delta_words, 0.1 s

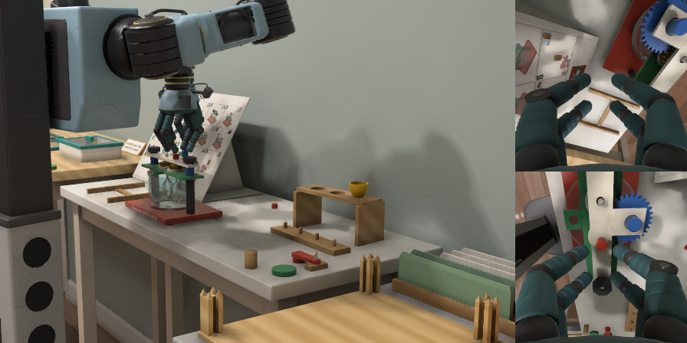R -185 259 1752, 0 100 0, 84 0 54, 26, tips 18 -21 132, 19 21 132, -19 19 131, -19 -19 131. L -190 255 1917, 0 100 0, -55 0 -83, 22, tips 19 19 131, 19 -19 131, -19 -19 131, -19 19 131. Base. Camera 430, 0 18 98, 100 0 0

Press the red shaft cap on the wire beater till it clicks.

R down 10 tipaway 0 close 3t500501500i500499499m500500500r500500500 L right 0 open 1t500500500i500500500m500500500r500500500 B500500500
